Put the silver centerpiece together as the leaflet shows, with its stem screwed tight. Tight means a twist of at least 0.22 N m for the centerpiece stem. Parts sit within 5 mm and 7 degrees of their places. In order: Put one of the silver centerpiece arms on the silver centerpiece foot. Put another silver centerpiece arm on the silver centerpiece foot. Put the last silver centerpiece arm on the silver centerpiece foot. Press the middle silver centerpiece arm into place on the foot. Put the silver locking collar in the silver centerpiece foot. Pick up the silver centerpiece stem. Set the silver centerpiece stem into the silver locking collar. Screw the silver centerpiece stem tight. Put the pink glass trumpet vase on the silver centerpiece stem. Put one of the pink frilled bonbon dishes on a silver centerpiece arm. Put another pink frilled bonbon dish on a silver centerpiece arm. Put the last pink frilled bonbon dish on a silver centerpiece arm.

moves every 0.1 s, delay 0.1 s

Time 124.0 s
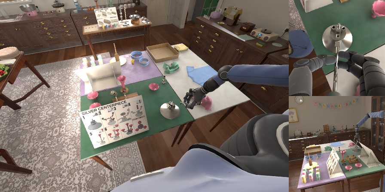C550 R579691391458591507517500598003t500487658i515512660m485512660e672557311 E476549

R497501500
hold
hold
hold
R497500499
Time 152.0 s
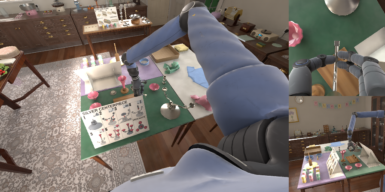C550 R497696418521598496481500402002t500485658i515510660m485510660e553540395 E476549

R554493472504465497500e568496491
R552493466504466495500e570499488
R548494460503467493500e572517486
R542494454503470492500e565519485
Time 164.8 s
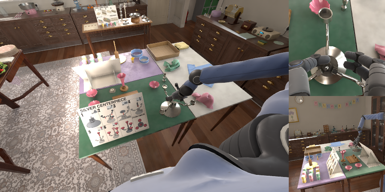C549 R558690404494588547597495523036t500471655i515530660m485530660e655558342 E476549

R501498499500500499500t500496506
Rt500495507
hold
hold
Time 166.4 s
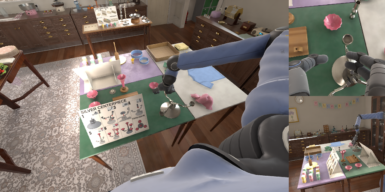C550 R528681414496593537600500509046t500465659i515534660m485533660e621554373 E476549

R440505513495507502500e454503527
R440508512494508501500
R439505513494508501500
R439507513494508502500
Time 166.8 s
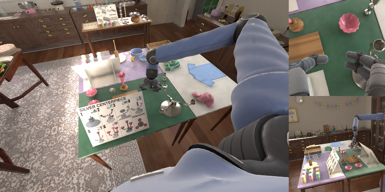C550 R502679421498596529600503497046t500465659i515534660m485533660e592550387 E476549

R441510513494508502500
R441509513495508501500e456511512
R440509512495508501500e454511509
R440508513495508501500e456513507
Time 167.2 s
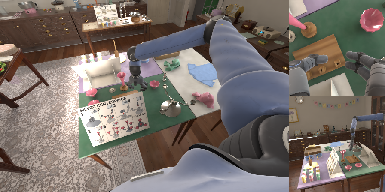C550 R476685427499598520599504485046t500465659i515534660m485533660e565556394 E476549

R441510514495508501500e455515504
R442511514495507501500e454517502
R442509516495508501500
R443513516495508501500
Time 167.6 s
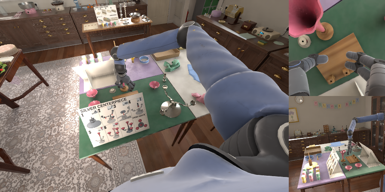C550 R450690433501599511596502472046t500465659i515534660m485533660e537563395 E476549

R445511519496507501500
R452515519496507500500
R459518520497506500500
R470524520498505500500
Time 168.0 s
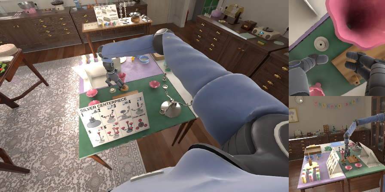C550 R427695442501600502592500461046t500465659i515534660m485533660e507571389 E476549

R479528519499504500500e456519482
R488525513e471514486
R495518506e491513494
R501512501e506510501
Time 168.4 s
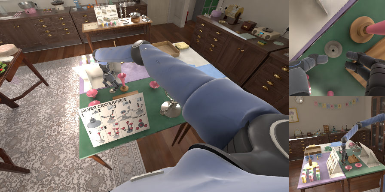C550 R419707449501600499590498457046t500465659i515534660m485533660e490579381 E476549

Re511505504
hold
hold
hold
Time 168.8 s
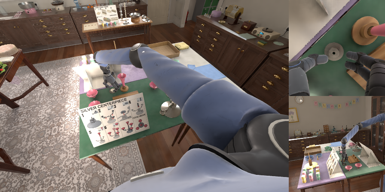C550 R419709449501600500590499457046t500465659i515534660m485533660e490580381 E476549

hold
hold
R501500500
hold
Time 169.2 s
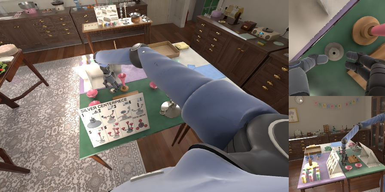C550 R419709449501600500590499457046t500465659i515534660m485533660e490580381 E476549

hold
hold
R498506502500501500500t500504500i500495500m500495500
R497511505500501501500
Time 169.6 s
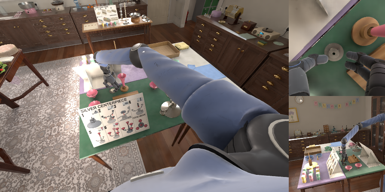C550 R419710450501600500590499457045t500465659i515533660m485533660e488581380 E476549

R497514504i500495500
R499513502t500505500i500495500m500495500
R499508499i500495500m500495500
Rt500504500i500495500m500495500
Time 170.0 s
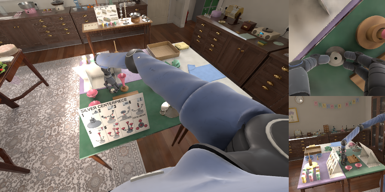C550 R419715452500600500590500457033t500471659i515527660m485527660e484585377 E476549

R500500499t500498500i500495500m500495500
Ri500495500m500495500
Ri500495500m500495500
Ri500495500m500495500
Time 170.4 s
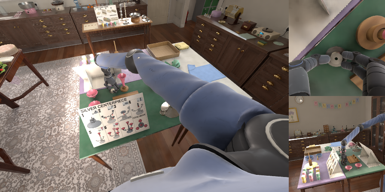C550 R418715452500600500590500457029t500469659i515521660m485521660e484585377 E476549

Ri500495500m500495500
Ri500495500m500501500
Ri500495500m500502500
Rt500507498i500498498m500498499
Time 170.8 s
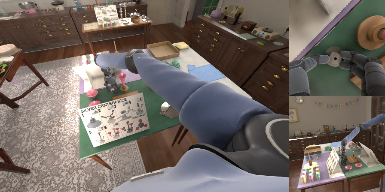C550 R419715452500600500590500457026t500469659i515516661m485519660e484585377 E476549

Rt500512496i500494496m500492497
Rt500512496m500491497
Rt500511496i500493496m500491496
Rt500512495i500491495m500489495
R500499499t500515493i500489494m500486493
R500492499t500517492i500488493m500485492
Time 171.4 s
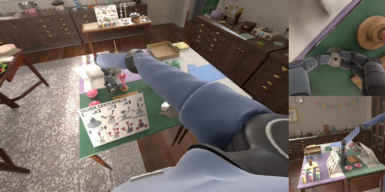C550 R418715452500600500590500457023t500472659i515516660m485519660e484585377 E476549

R501482497t500514494i500490495m500487494
R504467488t500515493i500489494m500487493
R510458478
R524464475499501500500t500517491i500488493m500485492
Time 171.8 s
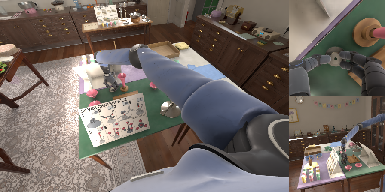C550 R420704448500600501590500457023t500472659i515516660m485519660e499574385 E476549

R536477474t500519490i500487493m500484491
R546484474499501500500t500519489i500486492m500483491
R552484474499501500500
R557485474498502500500
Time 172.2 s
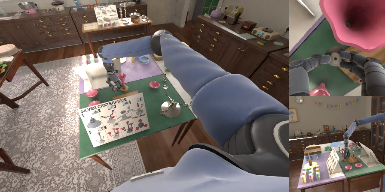C550 R437694437500600502589501455023t500472659i515516660m485519660e528566394 E476549

R558486474
R559487474499501499500
R559488474499502499500
R559488474
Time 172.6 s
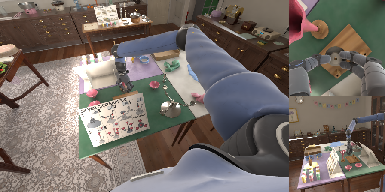C550 R462687426500600502588501453023t500472659i515516660m485519661e558561395 E476549

R559488474498501499500
R559488474498501499500
R559489474499502499500
R559490472
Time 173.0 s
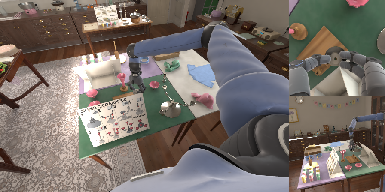C550 R488682416500600501587501451023t500472659i515516660m485519661e586558389 E476549

R559491471499501499500
R558491471498502499500i500487493m500483490e571495468
R558492471e571494464
R557493470499501499500
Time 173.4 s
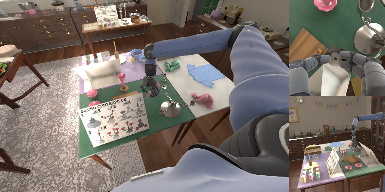C550 R514679404500600501586501449023t500472659i515516660m485519661e612557378 E476549

R556496468499502499500
R553496470
R549502471499501499500
R538505477
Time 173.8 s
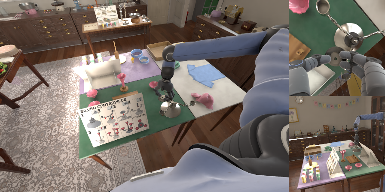C550 R538676391500600501585501447023t500472659i515516660m485519661e635556363 E476549

R524509485499501499500
R511509492
hold
hold
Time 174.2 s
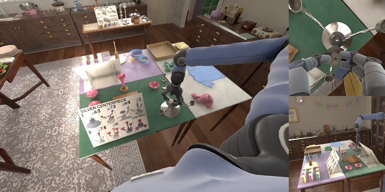C550 R548679386500600500584500446023t500472659i515516660m485519661e640557358 E476549

hold
hold
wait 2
Ri500488494
hold
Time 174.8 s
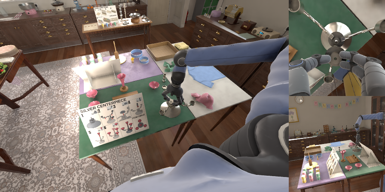C550 R548679386500600500584499446023t500472659i515516660m485519661e640557358 E476549

R497500499
hold
hold
R498499498
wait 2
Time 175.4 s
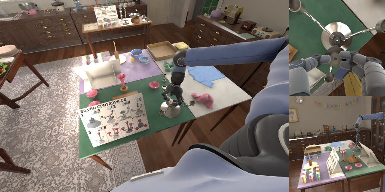C550 R548679386500600500584499446023t500472659i515516660m485519661e640557358 E476549

R499500499
R500500501
R501500502500500501500t500520488i500488495m500482489
R502501503
R502501503
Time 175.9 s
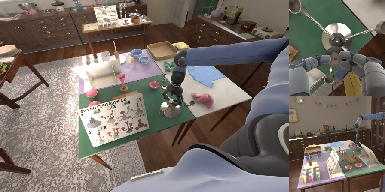C550 R549679387500600500584500446023t500472659i515516661m485519661e641557357 E476549

R502500503
R502500503
R502500503
R502500503501500501500
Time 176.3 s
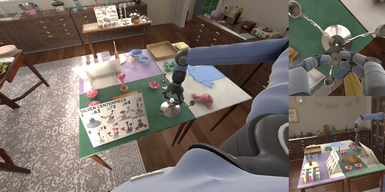C550 R550680389500600500584500446023t500472659i515516661m485519661e642557356 E476549

R501500503
R501501502
R501501503
R502500503
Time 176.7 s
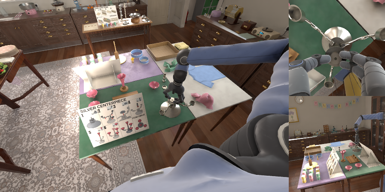C550 R551680391499600501584501446023t500472659i515516661m485519661e643557355 E476549

R502500503500500501500
R502500503
R502500503
R502501503
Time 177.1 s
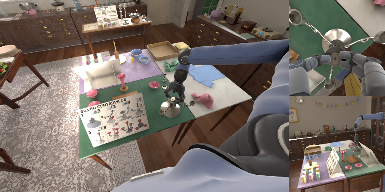C550 R553680393498600501584502446023t500472659i515516661m485519661e644557354 E476549

R502501503
R501502502
R500504500
R499505499
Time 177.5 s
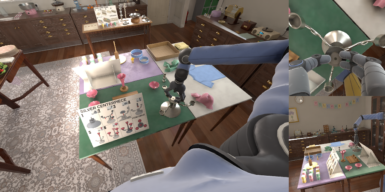C550 R554681395498600500584502446023t500472659i515516661m485519661e644558354 E476549

R499504499
R498504498
R498505498
R498505498500500501500
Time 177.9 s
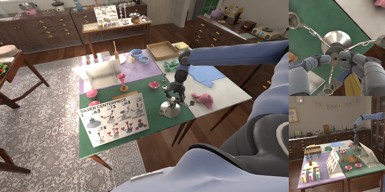C550 R554683395498600501584502446023t500472659i515516661m485519661e643558354 E476549

R498506498
R499506498
R498505498
R498505498
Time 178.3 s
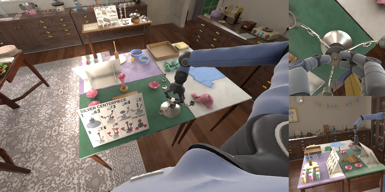C550 R554686395497600501584503446023t500472659i515516661m485519661e644559354 E476549

R498505498
R498506498
R498506498
R498504498
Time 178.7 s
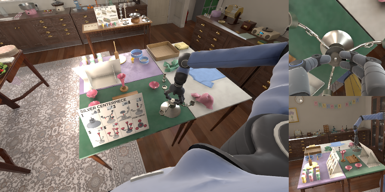C550 R554689395497600501584503446023t500472659i515516661m485519661e643560354 E476549

hold
hold
R500499499500500500500
hold
hold
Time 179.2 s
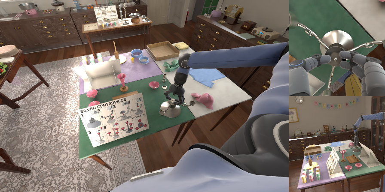C550 R554688395497600501584503446023t500472659i515516661m485519661e644560354 E476549

hold
Rt500513494i500493497m500487493
Rt500503499i500498500m500497499
Rt500499500i500501500m500501500
Rt500497500i500503500m500503500
Rt500496500i500504500m500504500
